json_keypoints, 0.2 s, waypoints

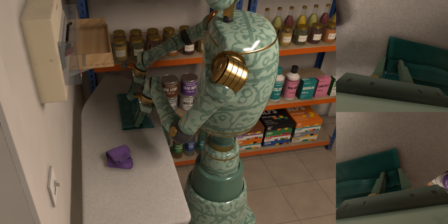R 471 -251 908, 38 9 -92, 24 -97 0, 34. L 407 -2 907, 37 11 -92, 23 -97 -3, 34. Base. Camera 203 1281 1893, 4 -81 -58, -100 -5 1
{"right": {"points": [425.4, -261.8, 1018.8, 464.6, -224.5, 908.4, 477.4, -277.0, 908.4]}, "left": {"points": [362.6, -15.2, 1017.3, 413.2, -28.1, 905.9, 400.6, 24.5, 907.3]}, "base": [0.0, 0.0, 0.000]}

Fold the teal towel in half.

{"right": {"points": [415.2, -262.3, 1018.7, 454.7, -225.0, 908.4, 467.4, -277.5, 908.4]}, "left": {"points": [351.5, -15.5, 1016.9, 403.2, -28.6, 906.1, 390.6, 24.0, 907.1]}, "base": [0.1, 0.0, 0.000]}
